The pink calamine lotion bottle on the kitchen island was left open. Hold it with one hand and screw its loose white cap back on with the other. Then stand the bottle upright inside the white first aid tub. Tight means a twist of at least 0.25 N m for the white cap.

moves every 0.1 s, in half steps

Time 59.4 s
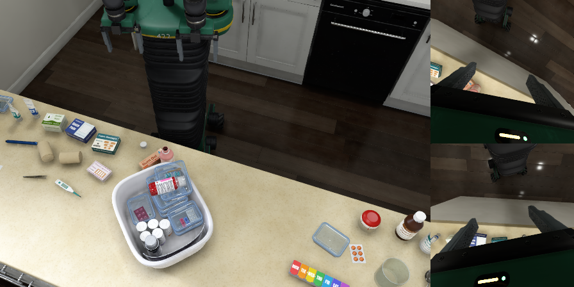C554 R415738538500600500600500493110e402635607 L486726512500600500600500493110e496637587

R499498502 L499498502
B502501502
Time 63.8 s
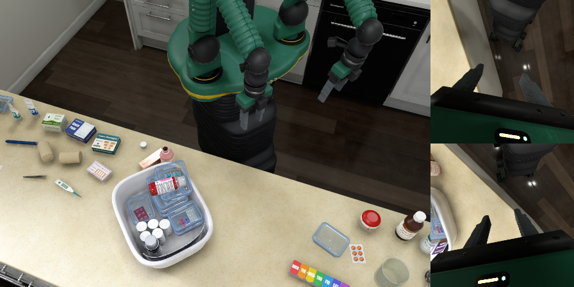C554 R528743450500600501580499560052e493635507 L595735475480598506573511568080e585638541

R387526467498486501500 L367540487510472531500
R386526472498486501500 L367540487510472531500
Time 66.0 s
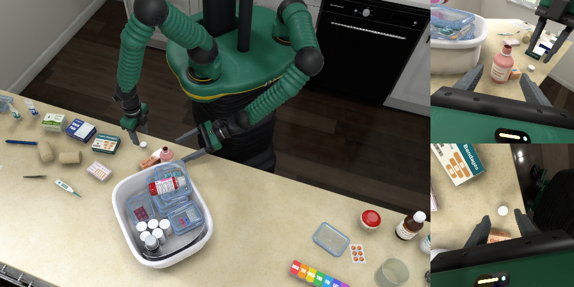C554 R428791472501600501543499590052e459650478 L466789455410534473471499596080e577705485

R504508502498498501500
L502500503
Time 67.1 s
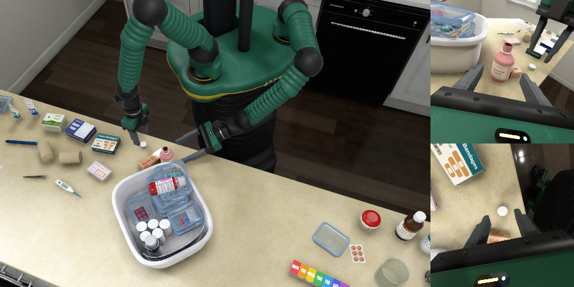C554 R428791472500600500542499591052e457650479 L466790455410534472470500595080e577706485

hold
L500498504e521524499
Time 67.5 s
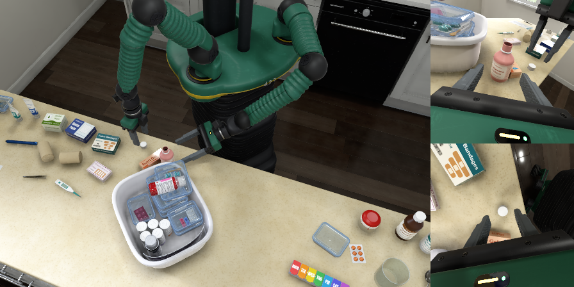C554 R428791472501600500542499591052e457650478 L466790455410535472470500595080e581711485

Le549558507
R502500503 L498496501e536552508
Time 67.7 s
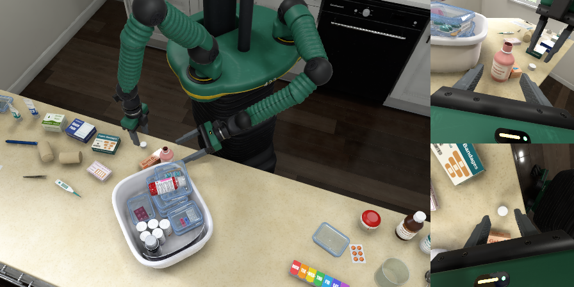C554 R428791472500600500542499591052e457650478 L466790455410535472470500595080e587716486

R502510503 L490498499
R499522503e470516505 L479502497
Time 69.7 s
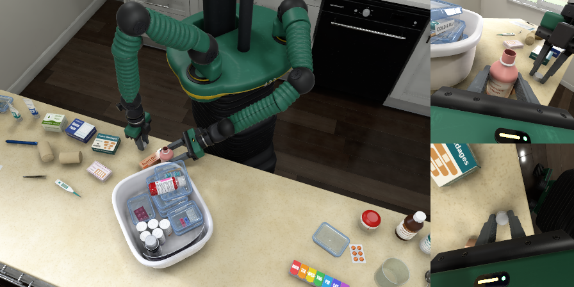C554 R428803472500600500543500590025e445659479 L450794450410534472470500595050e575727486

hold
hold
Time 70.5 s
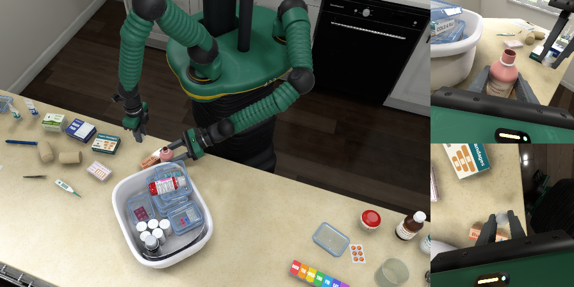C554 R428787472499600499528501596025e457648482 L450794450410534472470500595050e575727486

R528404487502454499500
R542412476502454499500
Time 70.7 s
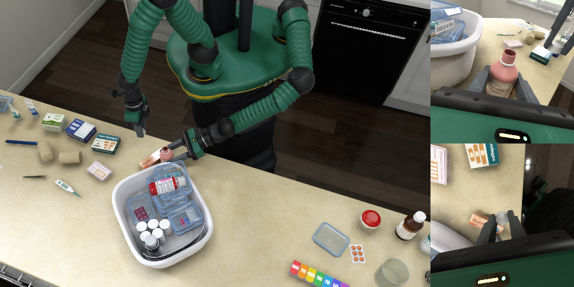C554 R432777470499600500511500599025e466643487 L450794450410534472470500595050e575727486

R560432465502452499500
R573454454501452497500
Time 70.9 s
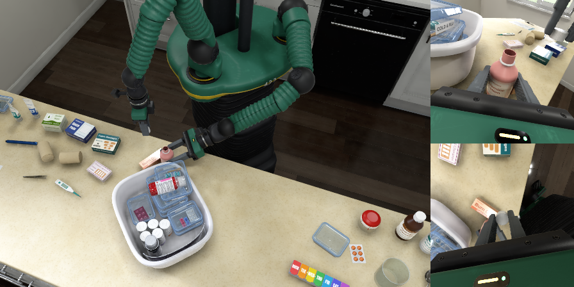C554 R439771466499600500494500600025e474639492 L450794450410534472470500595050e575727486

R579476448499454498500
R578490451499458498500
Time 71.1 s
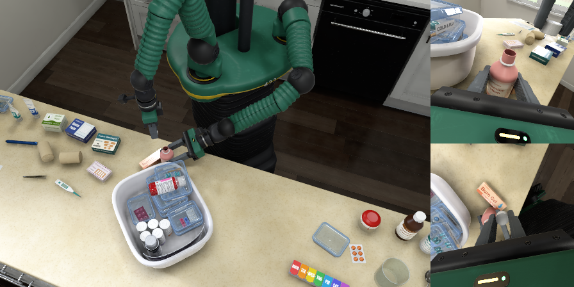C554 R447769460499600500478500597025e478638494 L450794450410534472470500595050e575727486

R568496458499464498500
R554498466499472498500
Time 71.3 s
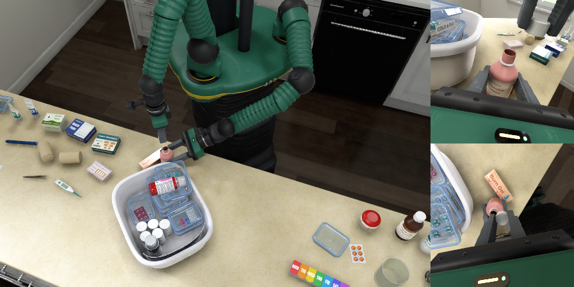C554 R453769456500600500466500594025e481637493 L450794450410534472470500595050e574727486

R537498477499480498500
R525498487499488498500
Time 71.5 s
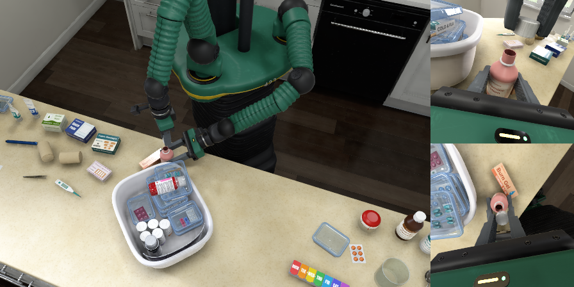C554 R457769453500600500460500592025e481637492 L450794450410534472470500595050e574727486

R513496494500494500500
hold
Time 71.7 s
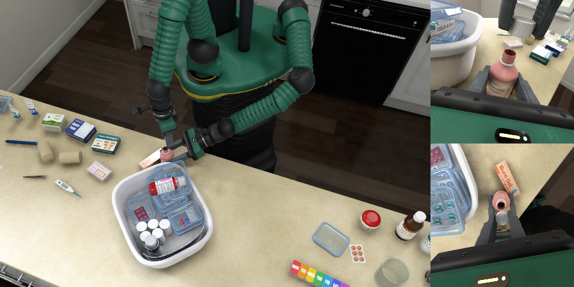C554 R458769452500600500458500591025e482637492 L450794450410534472470500595050e574727486

hold
hold
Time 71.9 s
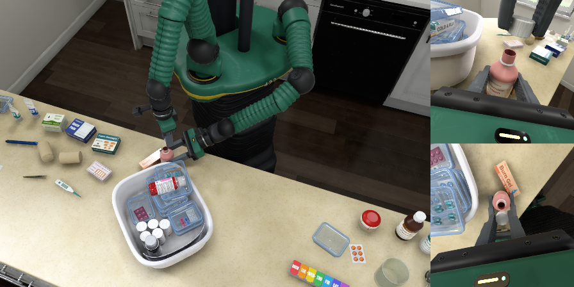C554 R458769452500600500458500591025e482637492 L450794450410534472470500595050e574727486

hold
R500498504
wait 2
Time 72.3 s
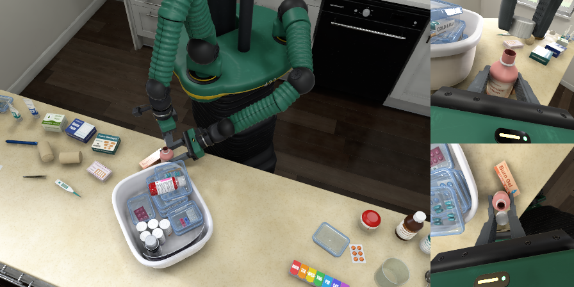C554 R458769453500600500458500591025e482637492 L450794450410534472470500595050e574727486

hold
R488508500
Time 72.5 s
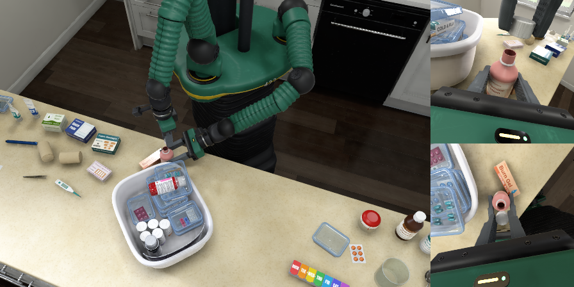C554 R458770453500600500458500591025e482637492 L450794450410534472470500595050e574727486

R478520495
R481526496
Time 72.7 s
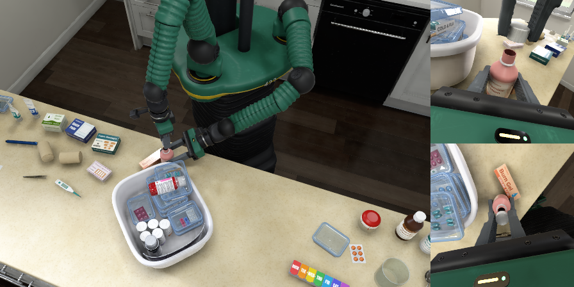C554 R455773452500600501458499591025e480639489 L450794450410534472470500595050e574727486

R493526500
R499520503
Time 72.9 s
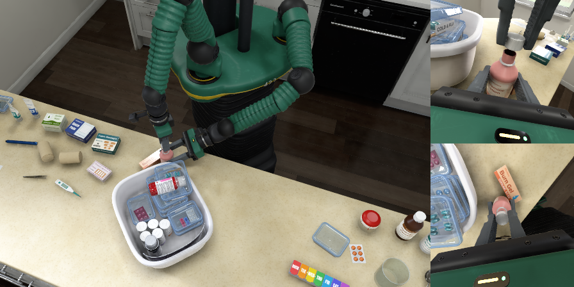C554 R454776451500600501458499591025e478640486 L450794450410534472470500595050e574727486

R502514503
R502510503
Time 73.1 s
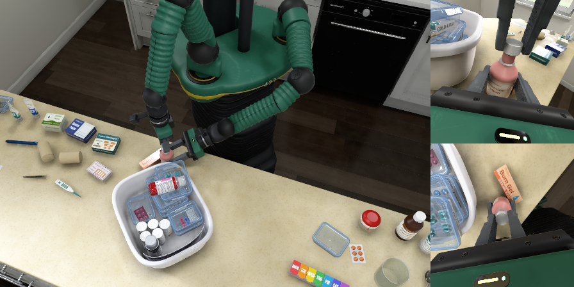C554 R454777451500600500458500591025e477641484 L450794450410534472470500595050e574727486

R502508503
R502504503
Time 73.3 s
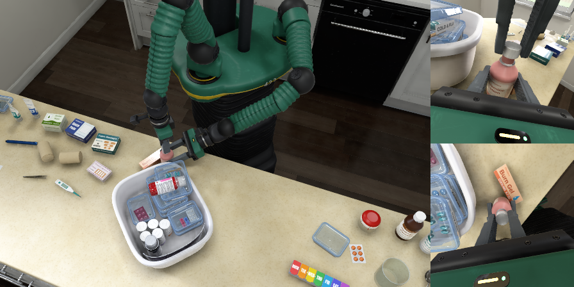C554 R455779451500600500458500591025e477641483 L450794450410534472470500595050e574727486

hold
hold
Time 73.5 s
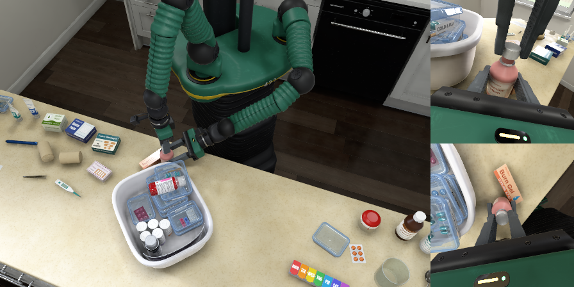C554 R455779451500600500458500591025e476641483 L450794450410534472470500595050e575727486

hold
R501504502
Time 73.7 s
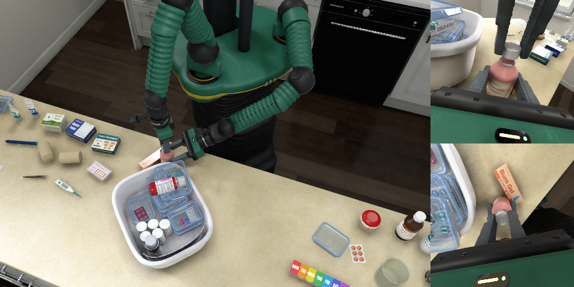C554 R455779451500600500458500591025e476641483 L450794450410534472470500595050e574727486

R501510502499506498500
R499508503498546501500
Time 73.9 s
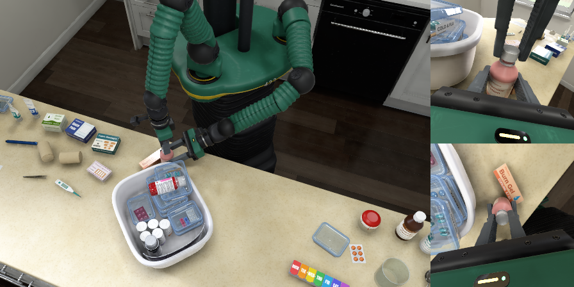C554 R455780451500600500463500593025e476642482 L450794450410534472470500595050e574727486

R500504504500588500500 L499496503500500500500
R502502503500608500500
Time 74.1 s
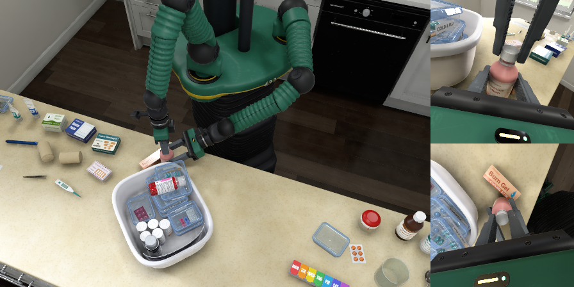C554 R454780451500600499499501600025e477642481 L450794450410534472470500595050e574727486

R502502503500614500500
R502502503502614499500
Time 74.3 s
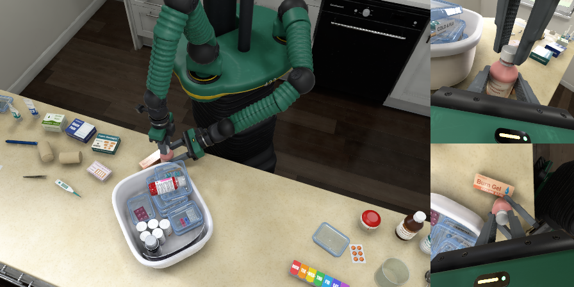C554 R455780451500600499539501592025e479642480 L450794450410534472470500595050e574727486

R500502504502614499500
R500502504500614500500
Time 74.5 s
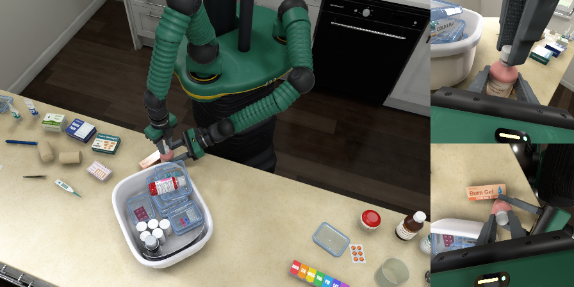C554 R454780451500600500572500569025e481643478 L450794450410535472470500596050e574727486

R502502503500614500500
R502502503502614499500
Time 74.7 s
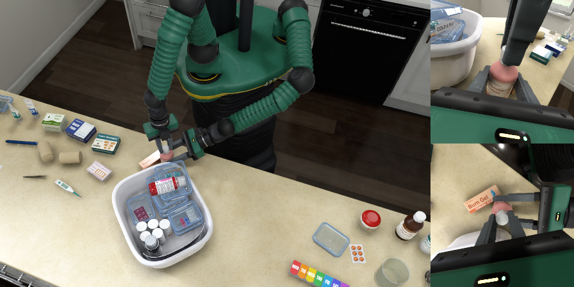C554 R454780451500600499594500534025e483643477 L450794450410534472470500596050e574727486

R502500503502614499500
R502500503500616500500
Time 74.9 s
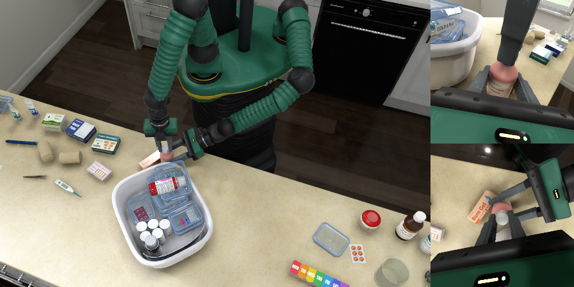C554 R454780451500600500600500494025e485644475 L450794450410535472470500595050e574727486

R502500503500616500500
R502500503500614500500e530514472
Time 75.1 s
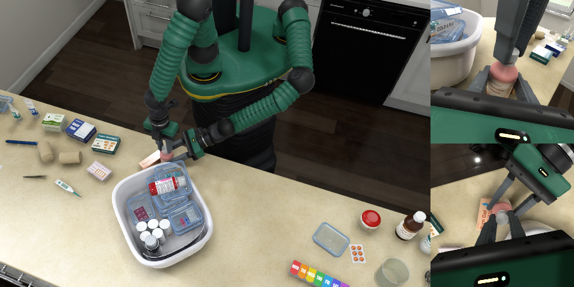C554 R454780451500600500589500453025e488644474 L450794450410534472470500595050e574727486

R502500503499614498500
R502500503499614498500
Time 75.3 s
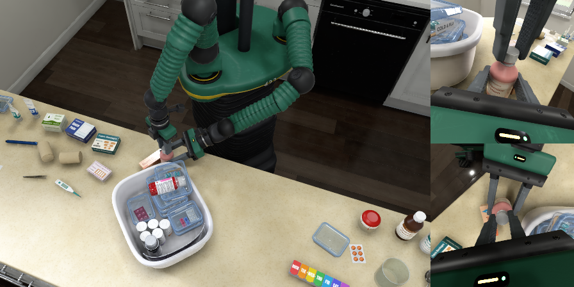C554 R454780451500600500570500429025e491645471 L450794450410534472470500596050e574727486

R502500503502614499500
R502500503502614499500
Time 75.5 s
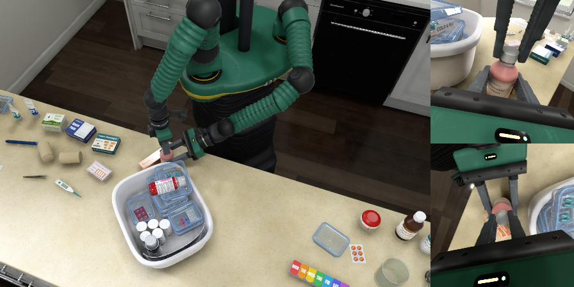C554 R454780451500600500526500403025e494647469 L450794450410535472470500596050e574727486

R502498503500614500500e535522473
R502498503500614500500
